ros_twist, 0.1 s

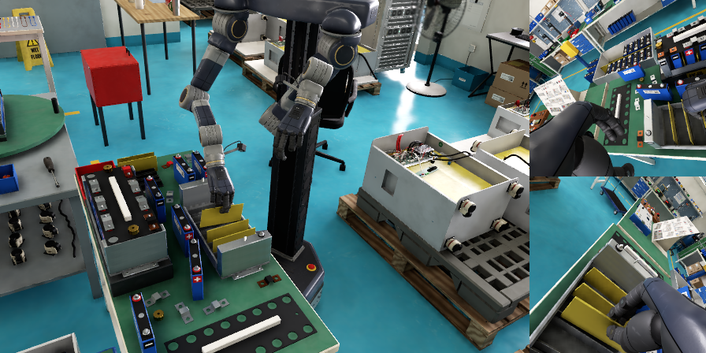R 481 59 113, 11 -2 -99, 51 86 4, 0, tips 15 39 125, 25 53 127, 6 53 126, -10 42 58, -22 41 53. L 412 231 355, 0 0 -100, -100 0 0, 40, tips 15 -19 124, 24 -74 126, 6 -74 125, -10 -40 66, -21 -39 59. Base. Camera 1357 713 962, -72 -42 -55, -53 84 6

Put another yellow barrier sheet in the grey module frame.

right_twist: {linear: {x: 0.001, y: 0.000, z: -0.006}, angular: {x: 0.12, y: 0.02, z: 0.03}}
right_gripper: {position: 0.000}
right_thumb: {thumb_x: 0.000, thumb_y: 0.000, thumb_z: 0.000}
right_index: {index_x: 0.000, index_y: 0.000, index_z: 0.000}
right_middle: {middle_x: 0.000, middle_y: 0.000, middle_z: 0.000}
right_ring: {ring_x: 0.000, ring_y: 0.000, ring_z: 0.000}
right_little: {little_x: 0.000, little_y: 0.000, little_z: 0.000}
left_twist: {linear: {x: 0.000, y: 0.000, z: 0.000}, angular: {x: 0.00, y: 0.00, z: 0.00}}
left_gripper: {position: 0.040}
left_thumb: {thumb_x: 0.000, thumb_y: 0.000, thumb_z: 0.000}
left_index: {index_x: 0.000, index_y: 0.000, index_z: 0.000}
left_middle: {middle_x: 0.000, middle_y: 0.000, middle_z: 0.000}
left_ring: {ring_x: 0.000, ring_y: 0.000, ring_z: 0.000}
left_little: {little_x: 0.000, little_y: 0.000, little_z: 0.000}
cmd_vel: {linear: {x: 0.000, y: 0.000}, angular: {z: 0.00}}
